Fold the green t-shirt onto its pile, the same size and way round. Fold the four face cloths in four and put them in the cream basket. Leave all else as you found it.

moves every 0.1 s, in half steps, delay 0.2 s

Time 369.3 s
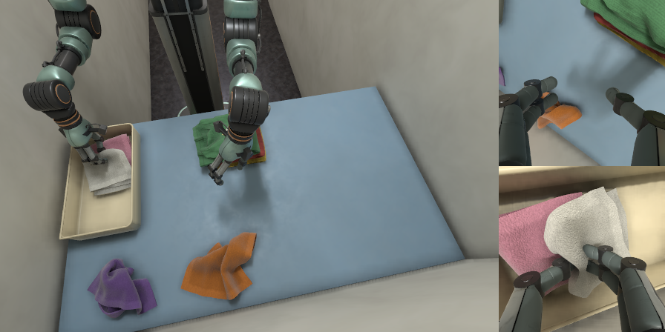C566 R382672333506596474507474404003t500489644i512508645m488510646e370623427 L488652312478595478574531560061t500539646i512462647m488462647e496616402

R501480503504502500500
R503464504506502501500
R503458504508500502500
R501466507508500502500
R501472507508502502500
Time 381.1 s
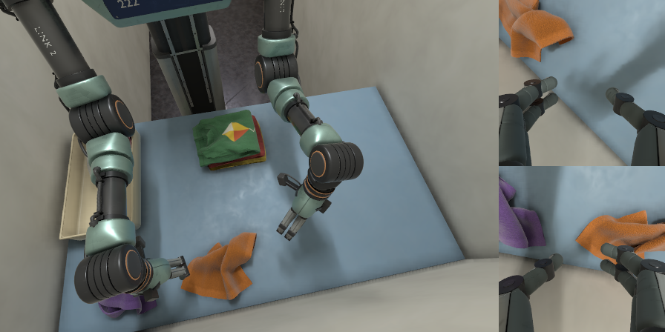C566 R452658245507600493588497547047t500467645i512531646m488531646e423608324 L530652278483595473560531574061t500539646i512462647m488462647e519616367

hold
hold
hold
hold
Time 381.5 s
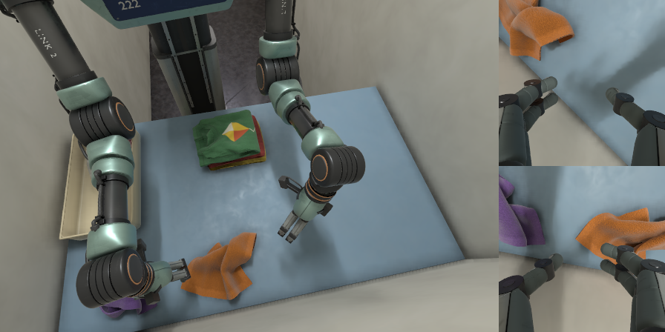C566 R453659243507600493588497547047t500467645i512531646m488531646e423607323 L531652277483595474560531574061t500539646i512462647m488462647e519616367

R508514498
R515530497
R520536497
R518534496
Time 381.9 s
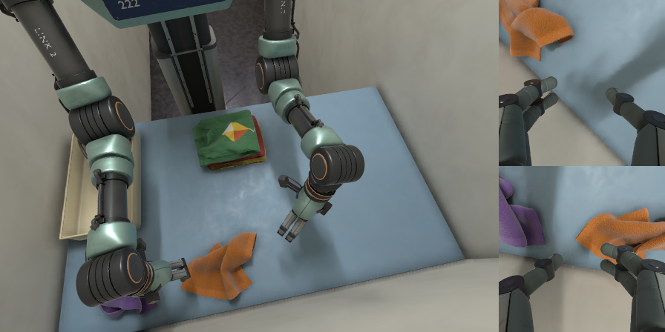C566 R453660243507600493588497547047t500467645i512531646m488531646e424607323 L530652277483595474560531574061t500539646i512462647m488462647e519616367

R518534496
R520536497500500500500
R520536497
R518532496
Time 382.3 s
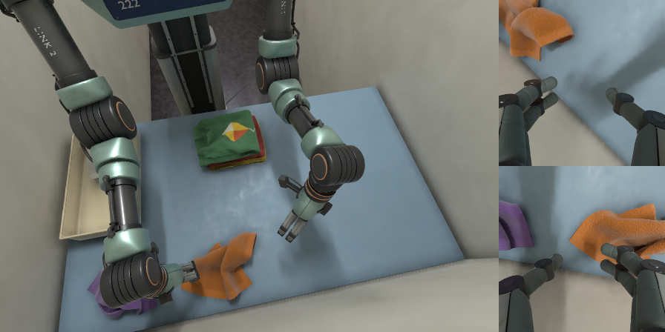C566 R457668242507600493588497547047t500467645i512531646m488531646e426605321 L531652277483595474560531574061t500539646i512462647m488462647e519616367

R510520499
hold
hold
hold
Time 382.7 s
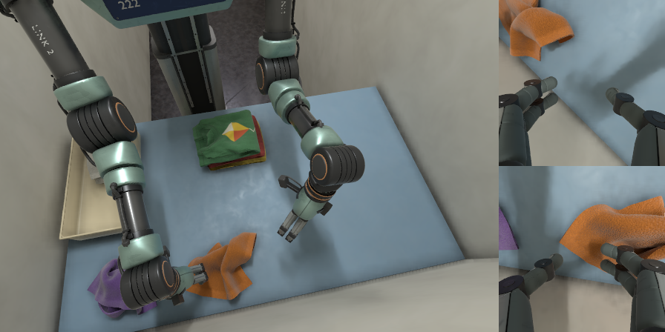C566 R461675241506600494588497547047t500467645i512531646m488531646e428602318 L531652277483595474560531574061t500539646i512462647m488462647e519616367

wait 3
R499496502
hold
hold
R499498502
R499500502
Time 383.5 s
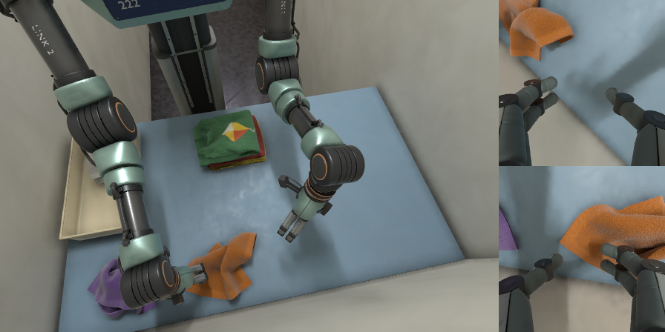C566 R461675241507600493588497547047t500467645i512531646m488531646e428602318 L531652277483595474560531574061t500539646i512462647m488462647e519616367

R499508502500502500500
R499518502502504501500
R500522500502506501500
R500524500500506500500
R501524503500506500500
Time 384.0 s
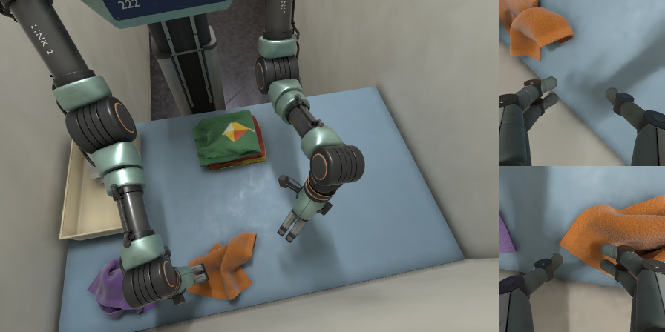C566 R461677241506600494589497546047t500467645i512531646m488531646e428601317 L531652277483595474560531574061t500539646i512462647m488462647e519616367

R501524503500506500500
R499524502500506500500
R499520502500506500500
R498512504
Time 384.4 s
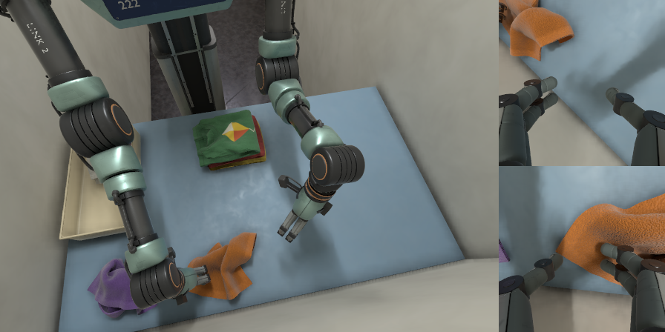C566 R461683241505600494591497542047t500467645i512531646m488531646e429598314 L531652277483595474560531574061t500539646i512462647m488462647e519616367

Rt500502500i500499500m500498500
Rt500506500i500496500m500496500
Rt500508499i500494499m500494499
Rt500507499i500494499m500494499
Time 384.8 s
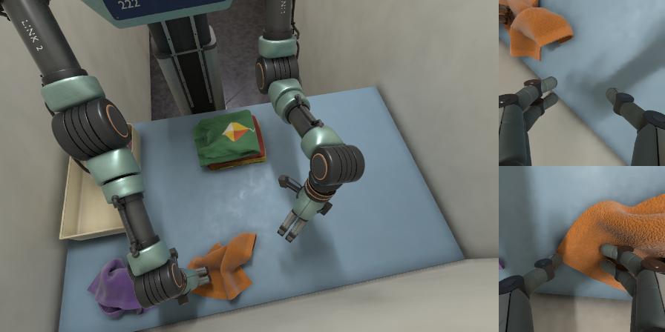C566 R461686241505600494592497539047t500468645i512531646m488531646e429594311 L531652277483595474560531574061t500539646i512462647m488462647e519616367

Ri500495500
Rm500498500
hold
Rt500500501
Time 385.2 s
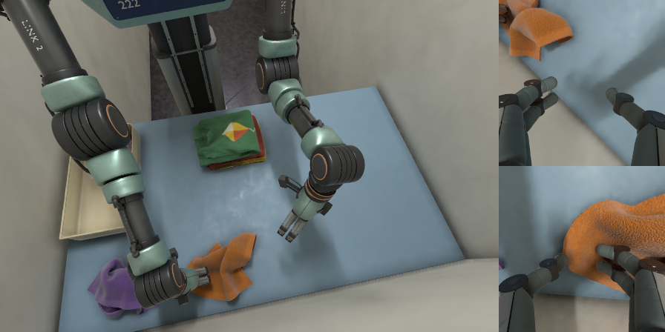C566 R461686240505600494592497539033t500475644i512526646m488525646e429594311 L531652277483595474560531574061t500539646i512462647m488462647e519616367

R500498504t500508499i500493499m500493499
Rt500518494i500485496m500485496
Rt500528487i500477492m500477492
Rt500524489i500479493m500479493
R500498504t500516493i500484495m500485495
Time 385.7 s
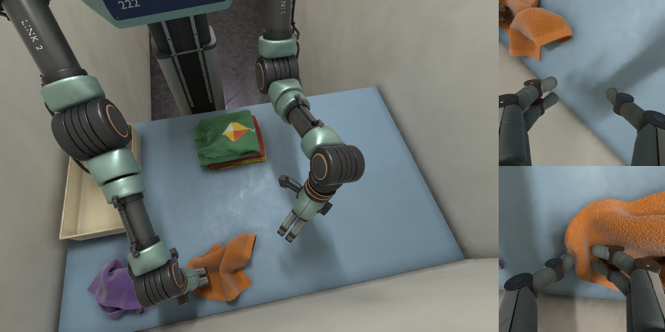C566 R462686241505600494592497539014t500486642i512517644m488516644e429594310 L531652277483595474560531574061t500539646i512462647m488462647e519616367

Rm500486496
R502496505t500516493i500485495m500485495
Rt500517492i500484494m500484494
Rt500518491i500484493m500483493
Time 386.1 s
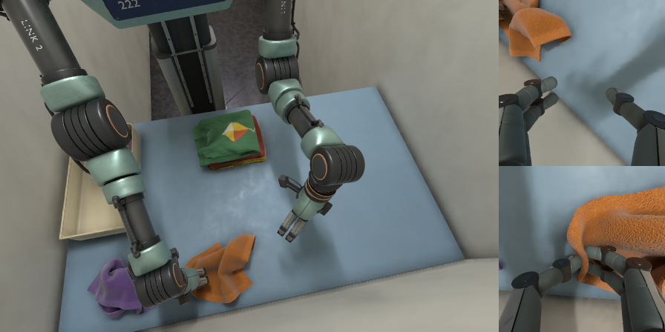C566 R462686241505600494592497539001t500492640i512510643m488510643e429594310 L531652277483595474560531574061t500539646i512462647m488462647e519616367

R500496504t500519490i500483492
Rm500482492
Ri500482492
R500498504t500519489
Rm500481491
R500496504t500520489
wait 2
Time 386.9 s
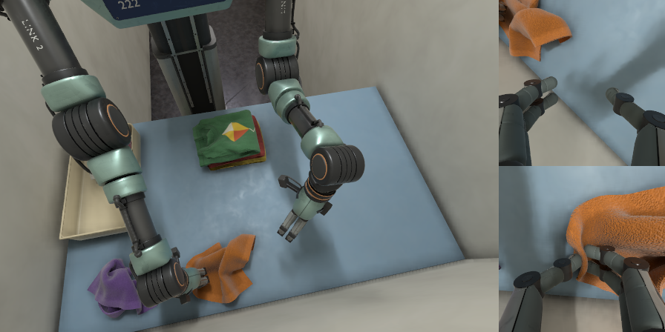C566 R462686241505600494592497539000t500492641i512510644m488510645e430594310 L531652277483595474560531574061t500539646i512462647m488462647e519616367

Ri500481491
hold
R500498504
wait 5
R494484503501498498500
R488468505500496496500
R485464507498496495500
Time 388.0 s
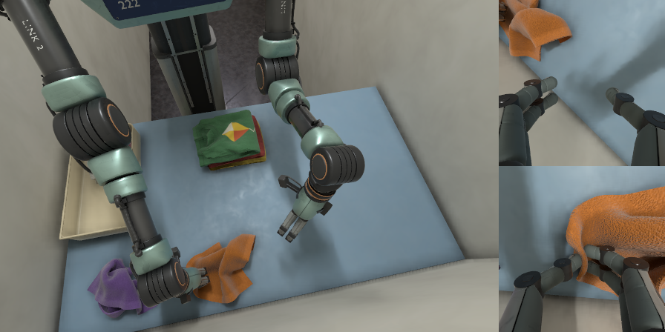C566 R463686241505600494592497539000t500493642i512510645m488510645e430594311 L531652277483595474560531574061t500539646i512462647m488462647e519616367

R484466509499494493500
R483472507499494493500
R482480504499496493500
R481486506499494493500
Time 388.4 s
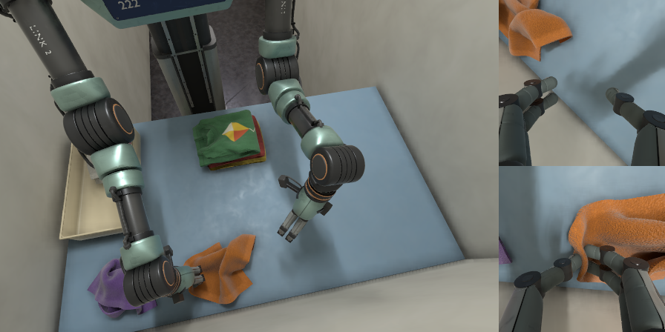C566 R460680242509599495590494542000t500493642i512510645m488510645e426602317 L531652277483595474560531574061t500539646i512462647m488462647e519616367

R478488506499492490500
R477490508500492488500
R473492508501492489500
R473492508501492489500
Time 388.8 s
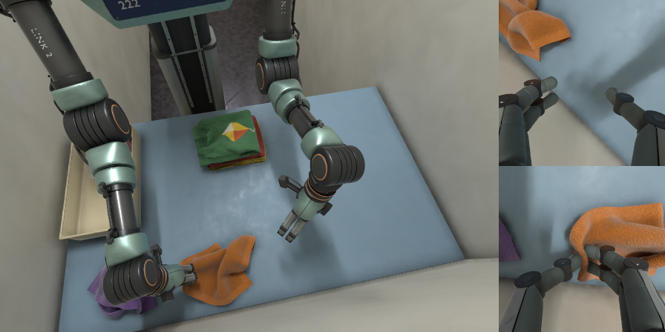C566 R456677243515599494588489546000t500493642i512510645m488510645e422606321 L531652277483595474560531574061t500539646i512462647m488462647e519616367

R470494509500492488500
R469494510500492488500
R465494510500492488500
R465496510500492488500
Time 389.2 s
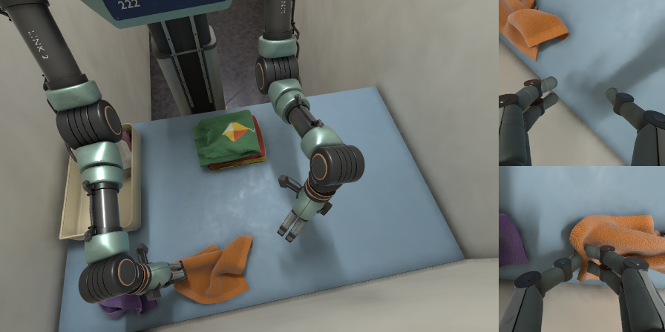C566 R451675244524597496584482551000t500493642i512510645m488510645e415609323 L531652277483595474560531574061t500539646i512462647m488462647e519616367

R464498512500492491500
R478496506501496494500
hold
R501498503
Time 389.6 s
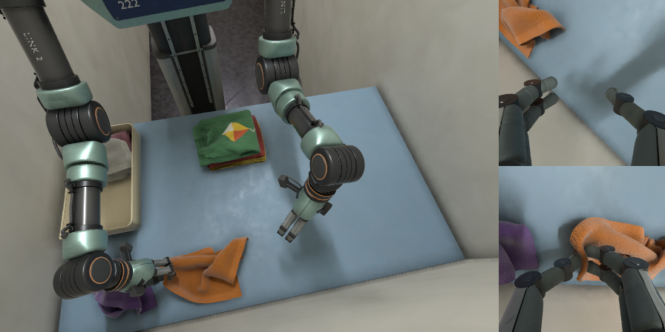C566 R444675246531595497579476556000t500493642i512510645m488510645e407612325 L530652277483595474560531574061t500539646i512462647m488462647e519616367

hold
hold
hold
hold
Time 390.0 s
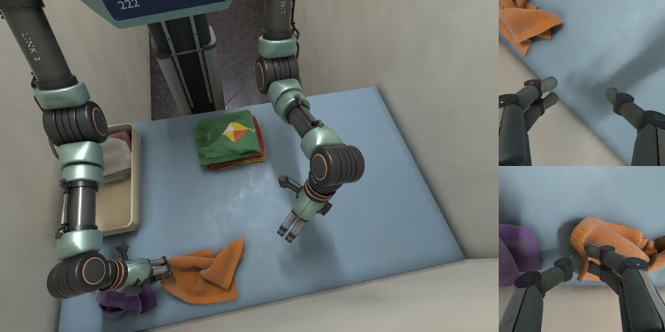C566 R443675246533595498579474556000t500493642i512510645m488510645e406612325 L531652277483595474560531574061t500539646i512462647m488462647e519616367

R499498502502500496500 L501494498498514495500t500496500i500504500m500504500
R499498502504500493500 L502492496497526489500t500495500i500505500m500505500
R498498499504498493500 L501490494496532486500t500495500i500505500m500505500
R497498501505498491500m500480491 L501490494497534485500t500495500i500505500m500505500
R499498502505500491500 L501490494498532487500i500502500m500502500
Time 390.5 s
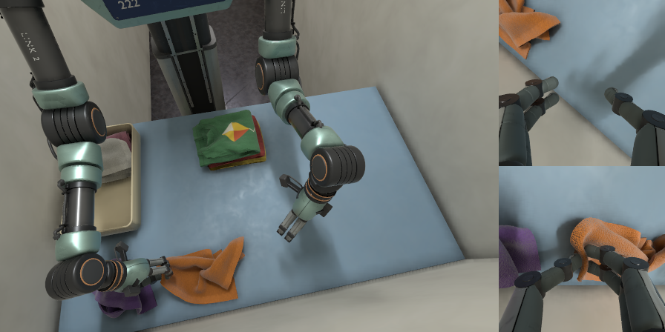C566 R443675246535594499578472556000t500493642i512510645m488510645e405611324 L531651276484595474568530567056t500537646i512464647m488464647e519616366

R499498502505500491500 L500490496498530487500t500488497i500509498m500510498
Rt500520488 L501492498498520492500t500496499i500503499m500503499
Lt500489497i500509498m500509498
Lt500505502i500498501m500498501
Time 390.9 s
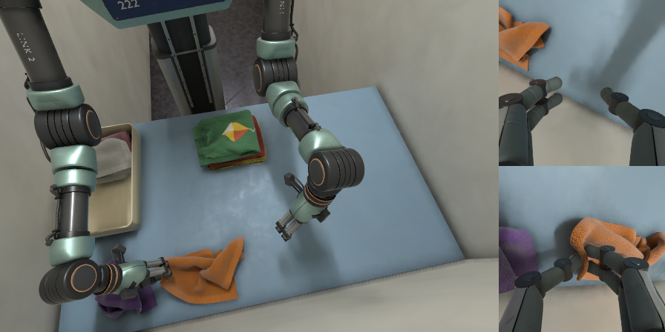C566 R443675246540591503576465555000t500493642i512510645m488510645e403610322 L531650275488596476584523549045t500531645i512469646m488469647e518615363

hold
Lt500507502
hold
R501498503
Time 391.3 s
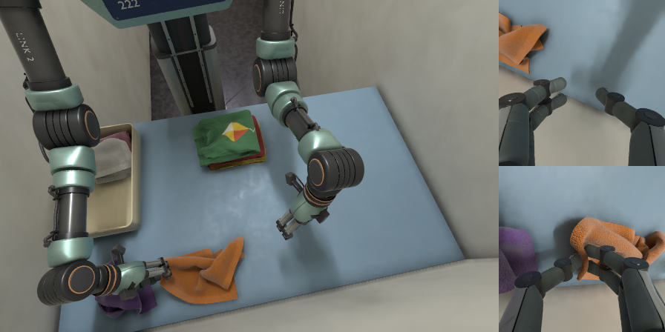C566 R443675246541591503575464555000t500493642i512510645m488510645e403610322 L531650274488596476586522546039t500528645i512472646m488472646e517615363

hold
hold
R501498503
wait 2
R503498504500498500500
R507498504 B500500497
R514498503500498500500 B501499494
R521498503500496500500 B502498491
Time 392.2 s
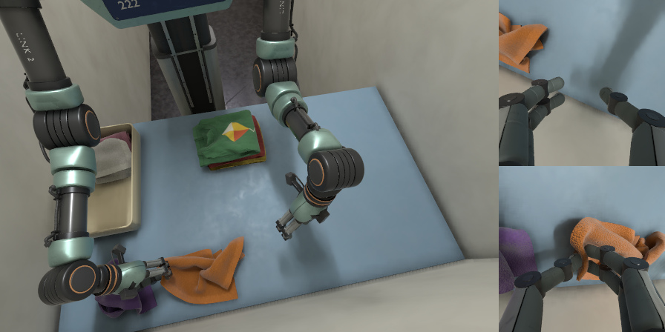C566 R443675246541591503575464555000t500493642i512510645m488510645e403610322 L531650274488596476586522546044t500531646i512470647m488471647e517615363

R530498503500494500500 B502498488
R535498503500494500500 B502498485
R540496506500494500500 L499498502 B502498483
R545496509500492500500 B503497481
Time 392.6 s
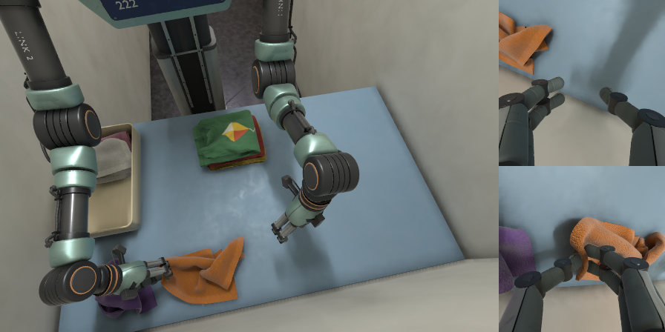C566 R443675246541591504575464556000t500493642i512510645m488510645e404609322 L528650272488596476587522544044t500531646i512470647m488471647e516615361

R548498508500492500500 B503497480
R553498506498490499500 B503497478
R553498506500490500500 B503497478
R555496507500490500500 B503496477
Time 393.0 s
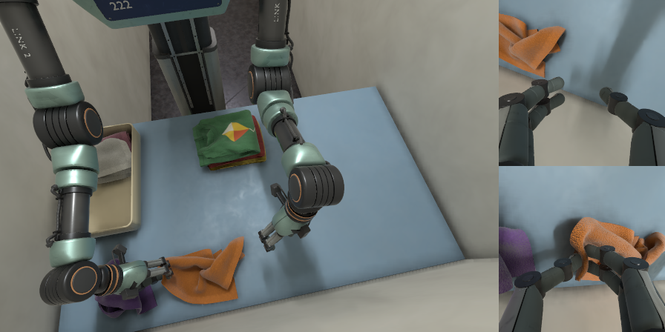C566 R444675246541591504575464555000t500493642i512510645m488510645e405608322 L520650267486596477589522539044t500531646i512470647m488471647e513615356

R553496506500492500500 B503496477
R554498509500492500500 B503497477
R551496507498490499500 B504497478
R550498509500490500500 B503497479
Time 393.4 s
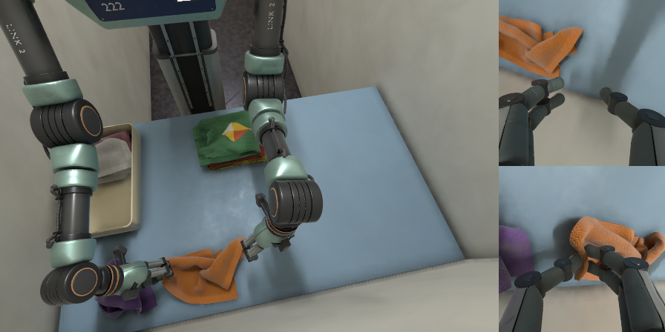C566 R444675246541591504575464556000t500493642i512510645m488510645e406605321 L509650261485596478592522533044t500531646i512470647m488470647e509615350

R545498506500492500500 B503497481
R538496505500494500500 B502498483
R533496507500494500500 B502498485
R528498506 B502498488
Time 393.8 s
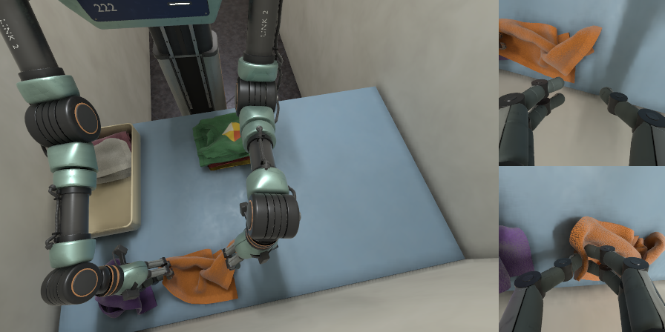C566 R444675246541591504575464556000t500493642i512510645m488510645e407602320 L500650256483596479594522527044t500531646i512470647m488470647e505615346

R520498504498496499500 B502498491
R513498505 B501499494
hold
R503496504
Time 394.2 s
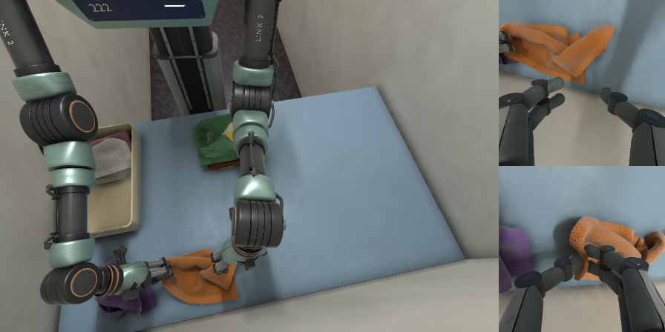C566 R444675246541591504575464556000t500493642i512510645m488510645e406600320 L494650254483596479595522523044t500531646i512470647m488470647e502615343

hold
hold
hold
hold
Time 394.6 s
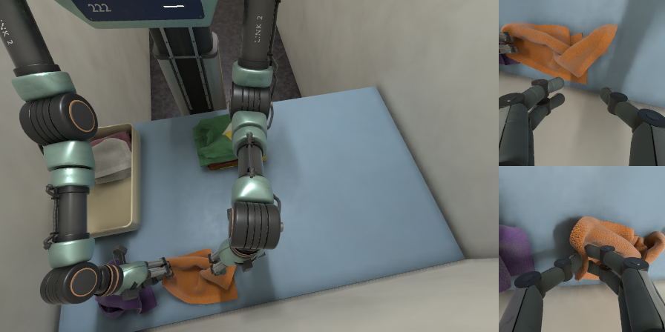C566 R444675246541591503575464556000t500493642i512510645m488510645e407600320 L493650253482596479595522523044t500531646i512470647m488470647e502615342

R499496502 L499502502
Re502512501 L501510503e502510496
Re502528505 L501520503e502522496
R500498504e503538506 L499526502e500530496
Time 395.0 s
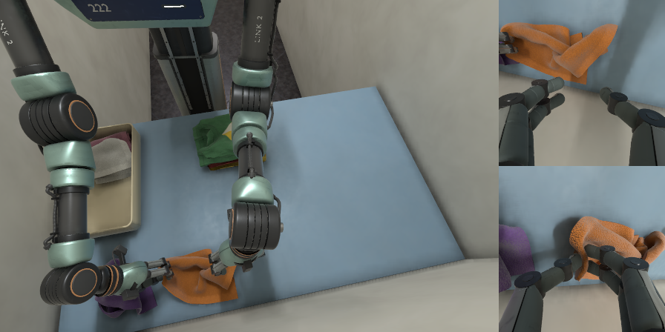C566 R444675246541591503575464556000t500493642i512510645m488510645e407600320 L493650253482596479595522523044t500531646i512470647m488470647e502615342

Re503536504 L499528502e500530496
Re503536504 L499532502e499532497
Re502532501 L501528503e501530498
R501498503e503524499 L499522502e500524496
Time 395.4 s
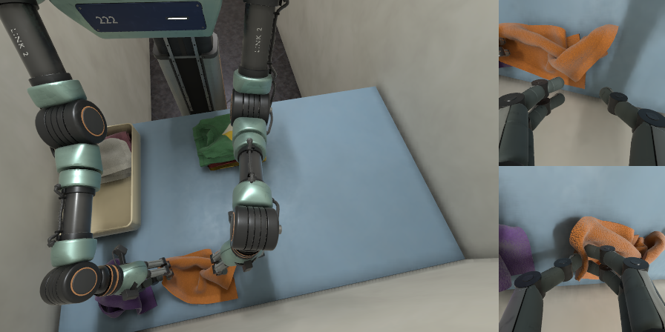C566 R444675246541591503575464556000t500493642i512510645m488510645e407608322 L493657253482596480595522523044t500531646i512470647m488470647e502620342

Re501514498 L499512502e500514496
hold
hold
hold
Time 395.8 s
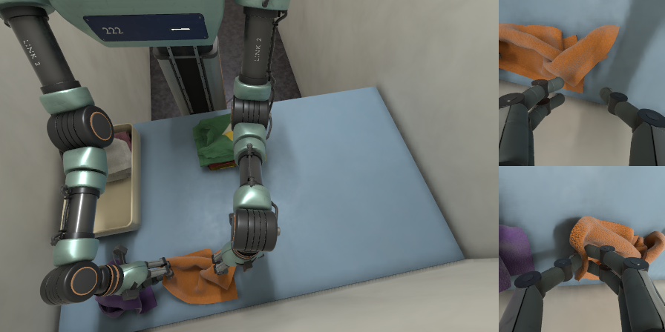C566 R444675246541591503575464556000t500493642i512510645m488510645e408614323 L493661253482596479595522523044t500531646i512470647m488470647e502626342

hold
L494508490500506496500
L489516478501510494500
L486520472502512492500
L486520472502512492500
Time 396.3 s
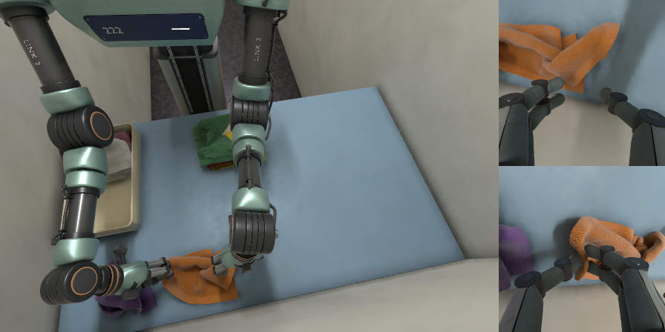C566 R444675246541591503575464556000t500493642i512510645m488510645e408614323 L492662252484597480596520520044t500531646i512470647m488470647e501625341

L486520472500512491500
R500498504 L486520472500512491500
L486518472500512491500
L486518472502512492500
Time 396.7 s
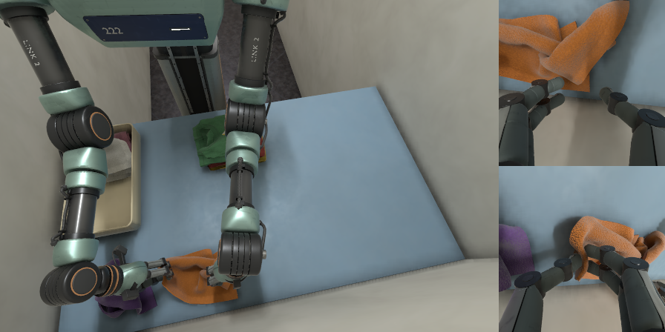C566 R444675246541591503575464556000t500493642i512510645m488510645e408614323 L490667245488598483598514512044t500531646i512470647m488470647e499621335

L488520473502512492500
L488520473499512493500
L486520472499512493500
L487518474501512494500
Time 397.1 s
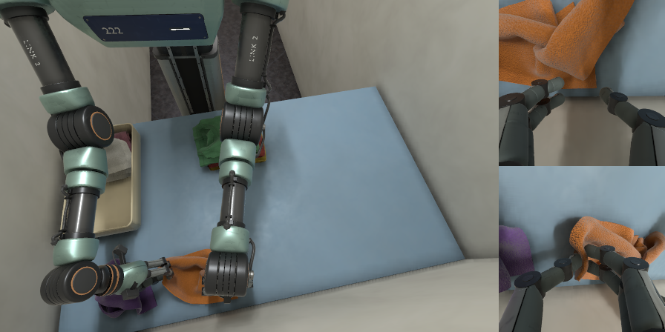C566 R444675246541591503575464556000t500493642i512510645m488510645e408614323 L487672239492599486600508504044t500531646i512470647m488470647e497616328

L493508485500508496500
hold
hold
hold
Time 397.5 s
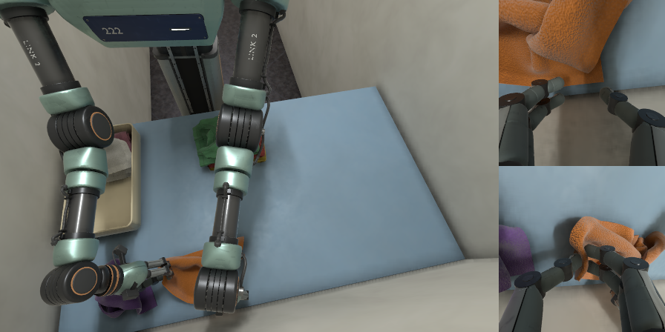C566 R444675246541591503575464556000t500493642i512510645m488510645e408614323 L485675234495599486600504496044t500531646i512470647m488470647e496610321

hold
hold
L501500503
hold
hold
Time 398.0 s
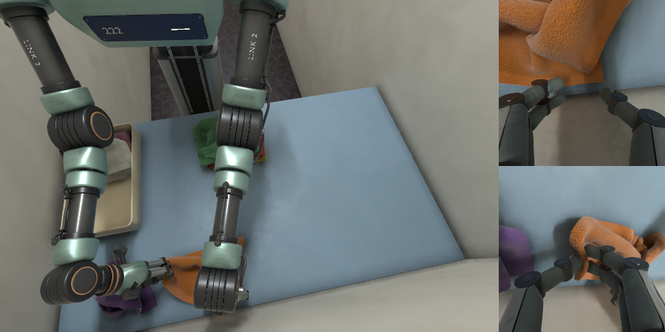C566 R444675246541591503575464556000t500493642i512510645m488510645e408614323 L485675234495599486600504496044t500531646i512470647m488470647e496610321

hold
L501508503501502498500
L502520501
L501524498500504500500
L502522496
